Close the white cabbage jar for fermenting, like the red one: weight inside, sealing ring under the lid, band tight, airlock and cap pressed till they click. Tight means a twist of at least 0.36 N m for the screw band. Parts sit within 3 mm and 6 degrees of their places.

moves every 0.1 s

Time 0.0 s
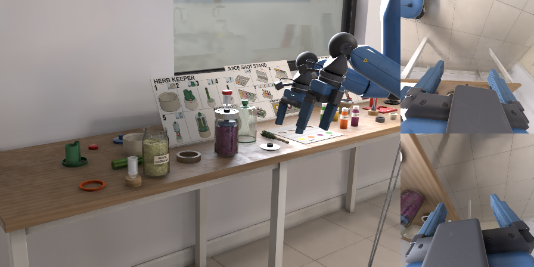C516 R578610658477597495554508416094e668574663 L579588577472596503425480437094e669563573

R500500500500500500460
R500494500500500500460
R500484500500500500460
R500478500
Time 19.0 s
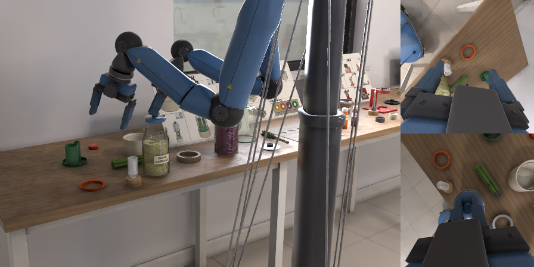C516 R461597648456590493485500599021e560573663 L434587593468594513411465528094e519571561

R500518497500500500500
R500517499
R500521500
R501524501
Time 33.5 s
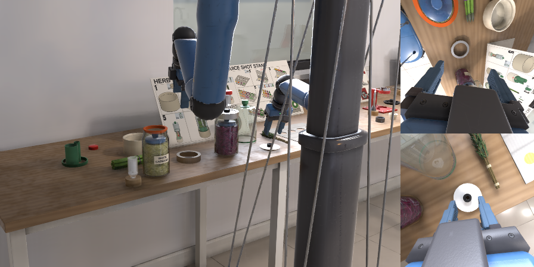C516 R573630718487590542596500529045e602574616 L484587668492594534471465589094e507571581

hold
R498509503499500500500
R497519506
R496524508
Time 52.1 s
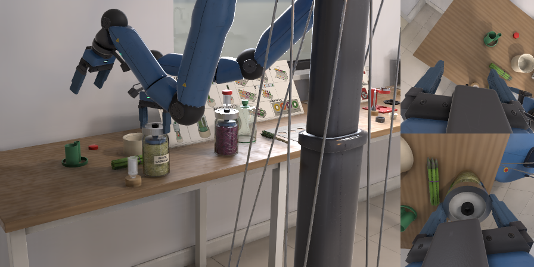C516 R463610648500600500580500440089e541551632 L415567613454585526549500587094e493571569

R501501501500517500500
R501501501500520500500
R501501501500532500500
R501501501500544500500
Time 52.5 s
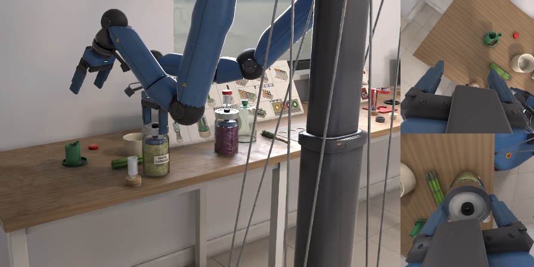C516 R463610648500600500554500416089e541551632 L415567613454585526549500587094e493571569

R501501501500542500500
R501501501500533500510
R501501500500519500500
R501501500500507500500
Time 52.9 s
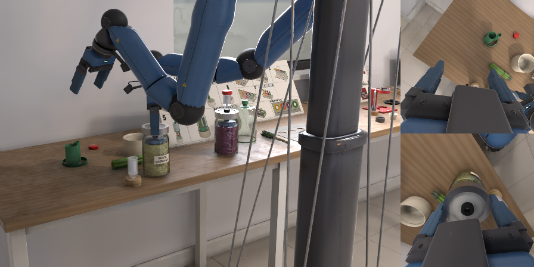C516 R463610648500600500507500400089e541551632 L415567613454585526549500587094e493571569

hold
R501499500500497500500
R500495500500486500500
R500491500500473500500
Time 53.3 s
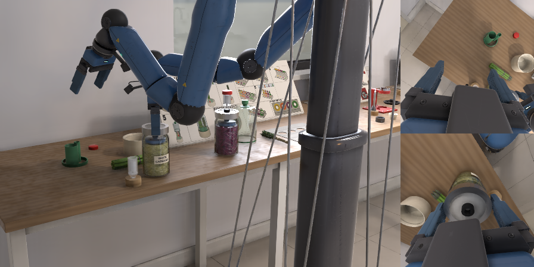C516 R463609648500600500515500401094e541551632 L415567613454585526549500587094e493571569

R500489500500460500500
R500490500500451500500
R500491500500448500500
R500493500500447500478
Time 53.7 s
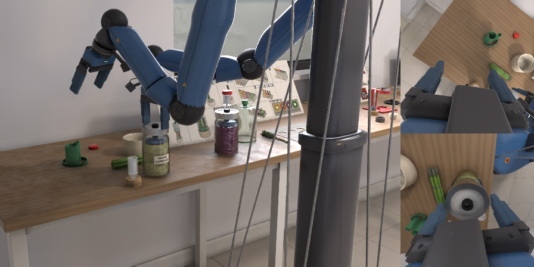C516 R463605648500600500574500433094e541551632 L415567613454585526549500587094e493571569

R500496500500447500500
R500499500500448500500
R500500500500447500500
R500500500500447499500
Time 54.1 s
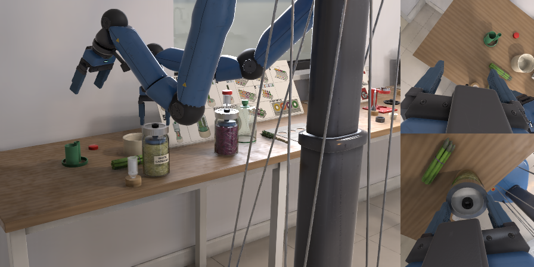C516 R463604648499600500600500508072e541551632 L415567613454585526549500587094e493571569

R500500500500447499500
R500499500500447500500
R500499500499447500500
R501500500500447500500
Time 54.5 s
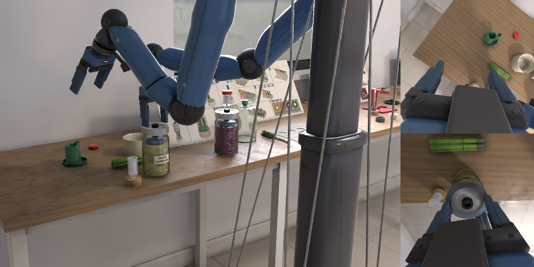C516 R463604648500600500563500577072e541550632 L415567613454585526549500587094e493571569

R501500500500447500500
R500500499500449500500
R500500500500456500500
R500501500500466500500
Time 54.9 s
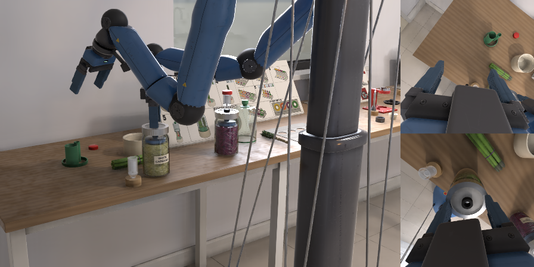C516 R463604648500600500494500600072e541551632 L415567613454585526549500587094e493571569

R500503500500481500500
R500504500
hold
hold
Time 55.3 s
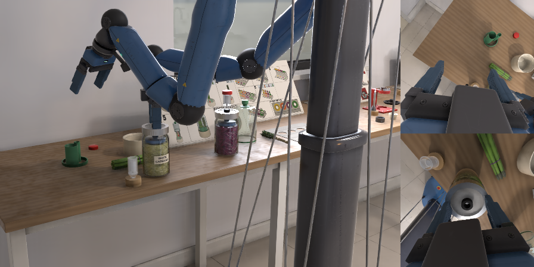C516 R463605648500600500477500597072e541551632 L415567613454585526549500587094e493571569

hold
hold
R500503500500506500500
R500505500500518500500
R500508500500529500500
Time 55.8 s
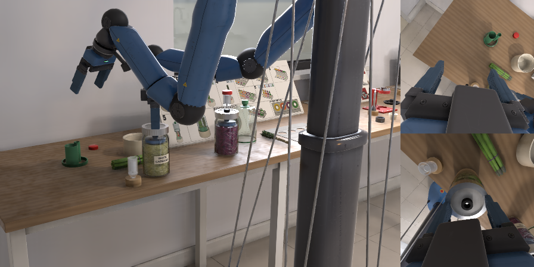C516 R463605648500600500495500600072e541550632 L415567613454585526549500587094e493571569

R500511500500537500500
R500514500500541500500
R500516500500542499500
R500517500500542499500
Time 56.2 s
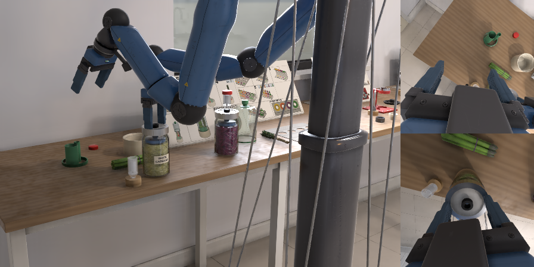C516 R463606648500600500552500585072e541550632 L416567613454585526549500587094e493571569

R500518500500542500500
R500519500500542500500
R500519500500542499500
R500518500499542499500
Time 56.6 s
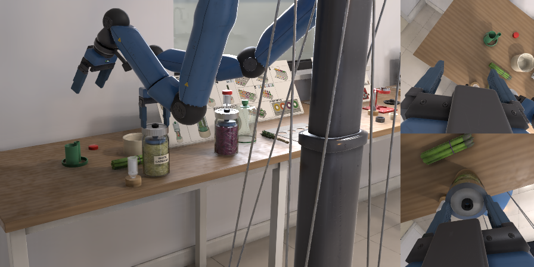C516 R463606648500600500592500538072e540550632 L416567613454585526549500587094e493571569

R500519500499542500500
R500519500500542500500
R500519501500541500500
R500519501500536500500
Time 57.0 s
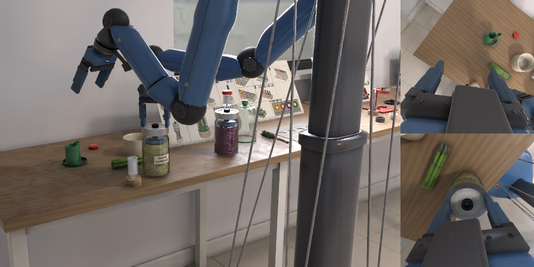C516 R463606648500600500598500479072e540550632 L416567613454585526549500587094e493571569

R500519501500530500500
R500519501500523500500
R500519501500517500500
R500519501500514500500
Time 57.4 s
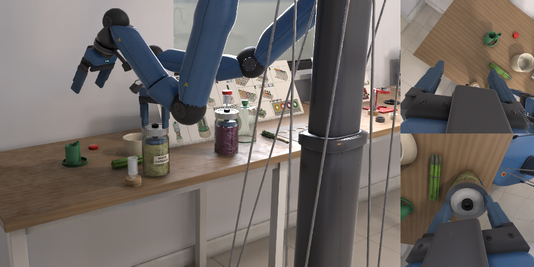C516 R463606648500600500587500451072e540550632 L416567613454585526549500587094e493571569

R501519501500513500500
R501519501500514500500
R497502502500499500500
hold
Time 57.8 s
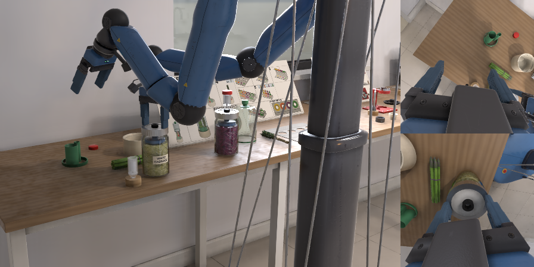C516 R462606648500600500585500447072e540550632 L415567613454585526549500587094e493571569

hold
R501502499500501500500
hold
hold
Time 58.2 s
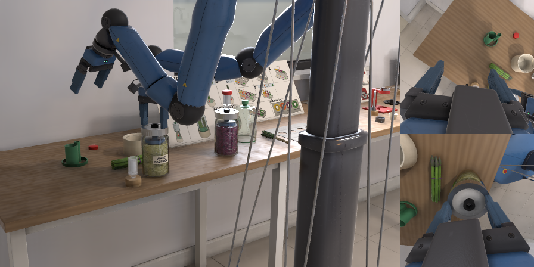C516 R462606648500600500584500446072e540550632 L415567613454585526549500587094e493571569

R501490501500498500500 L506511502499504499461
R503479504500494502500 L513524504498509499500
R509472514502485505500 L522535505498514498500
R519472524504476508500 L528541506498518498500
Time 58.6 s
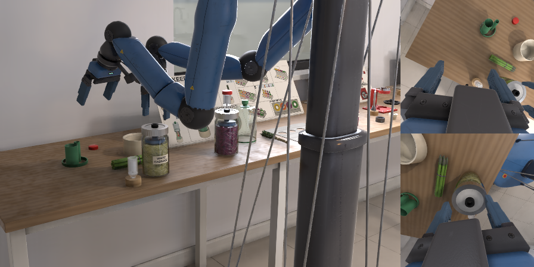C516 R465597652494600502592506461072e543552633 L421579615461587530563501578087e500573565

R526473531506473509500 L532544507497520498500
R528475534507472508500 L532545507497520498500
R528477537509472507500 L531547507498520498500
R527478538511472507500 L530547507499521498500
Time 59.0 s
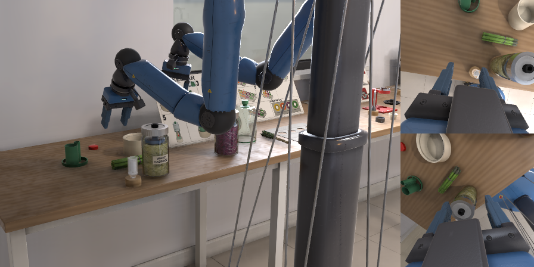C516 R477586667479598508598520504072e556560636 L435599618474589537584501555055e513574558

R528478538513473506500 L529546507499521498500
R529478538515473505500 L528544506499520498500
R530479539517474503500 L524536505500517499500
R530480539518475502500 L519525504500513499500
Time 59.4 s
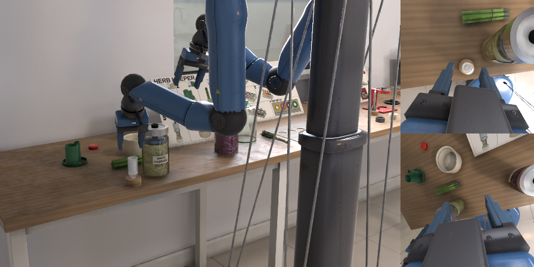C516 R489576684467592519586521547072e566565639 L446617621487590542595500530055e520574553

R530480539519476500500 L510513502500507500500
R529481538519478499500 L503505500500502500500
R524484532517482498500
R518488523514487498500
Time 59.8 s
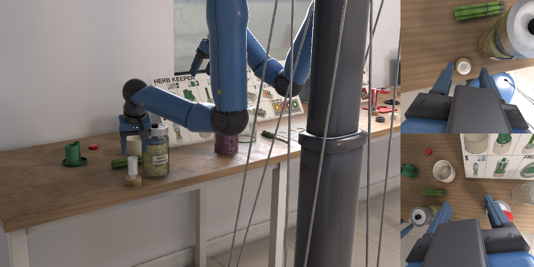C516 R501569699460586532567504574072e573567641 L448619621489590542597500526055e521574552

R509493512508493499500
R503498504
hold
hold
hold
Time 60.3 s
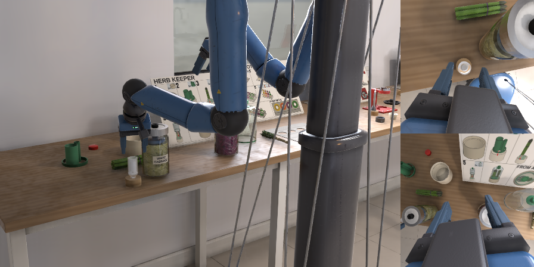C516 R502568702459585534564500577072e575568642 L448619621489590542597500526055e521574552

hold
R500500499
R499500499
hold
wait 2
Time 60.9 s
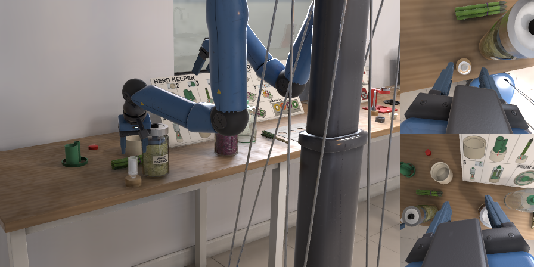C516 R502568701459585534564500577072e574567642 L448619621489590542597500526055e521574552

L499504499
L498509497
L498511497
L498512500
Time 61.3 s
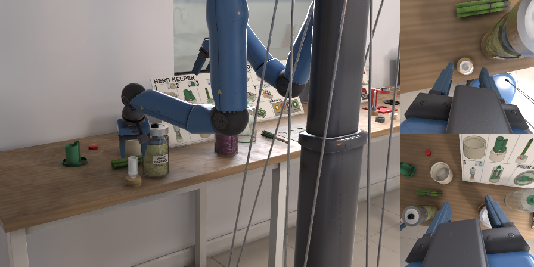C516 R502568701459585534564500577072e574567642 L447623621489590542597500526055e521574552

L498518505
L498524508
L498520507
L499511504
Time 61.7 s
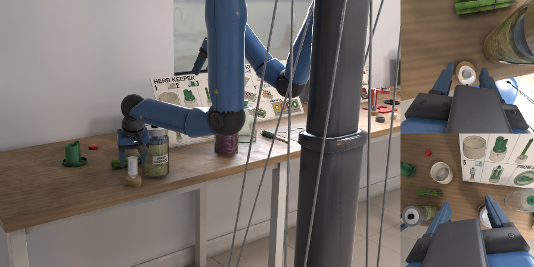C516 R502568701459585534564500577072e574568642 L446631623489590542597500526055e519574554

L500504502
hold
hold
L500500500500500500460
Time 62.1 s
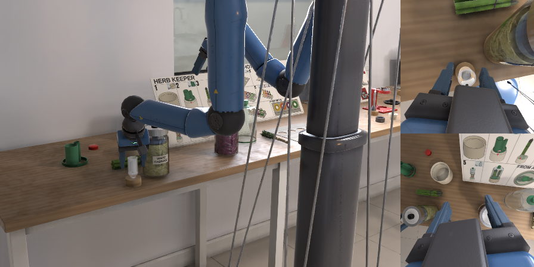C516 R502568701459585534564500577072e574567642 L446632624489590542597500526055e518574554

L500501500500500500460
L500500500500500500460
hold
L500500500500500500460
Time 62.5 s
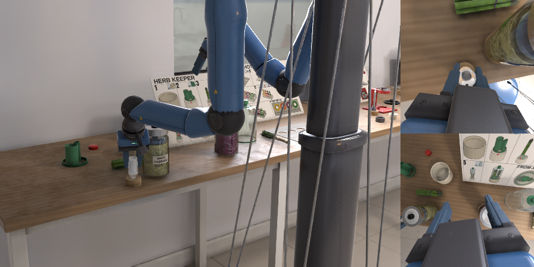C516 R502568701459585534564500577072e574567642 L446632624489590542597500526031e518574554

L500500500500500500469
hold
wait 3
L500489500
L500476500
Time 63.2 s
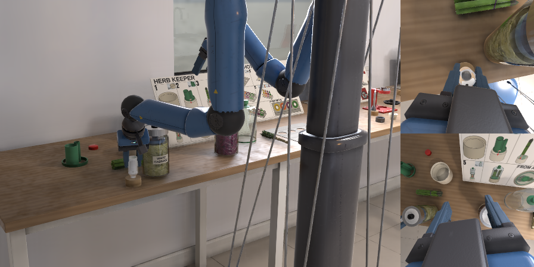C516 R502568701459585534564500577072e574568642 L446630624489590542597500526031e518574554

L500465500500496500500
L501457501500492499500
L502450503499490499500
L503447507499489500500
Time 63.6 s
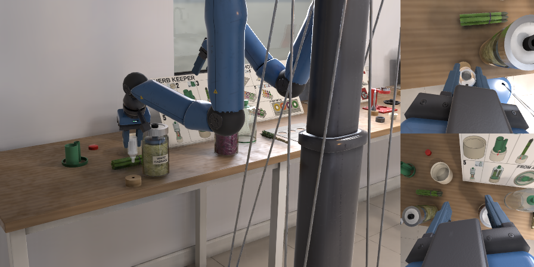C516 R502568701459585534564500577072e574568642 L446612624485590540593500536031e518574554

L507446512499491500500
L510448516499493499500
L514453524500495500500
L519459531501497500500
